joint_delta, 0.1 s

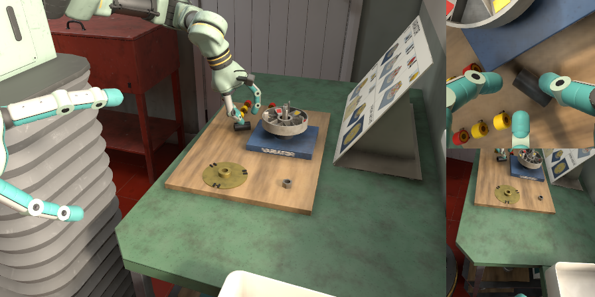R joints 35 57 -9 119 -92 89 -136, 422 -198 1115, 18 88 -45, 94 -29 -18, 142, tips 0 -82 147, 71 41 147, -71 41 147. L joints 47 66 -57 124 -163 109 -74, 447 374 884, 31 17 -93, 1 -99 -17, 39, tips 0 27 146, 24 -14 147, -24 -14 147. Torso joints 382. Base. Camera 719 -473 1323, -31 79 -52, 94 35 -3

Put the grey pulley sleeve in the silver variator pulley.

R500500500501500500500500 L498499498497499497501501t500500500i501499500m500500500 B500500500
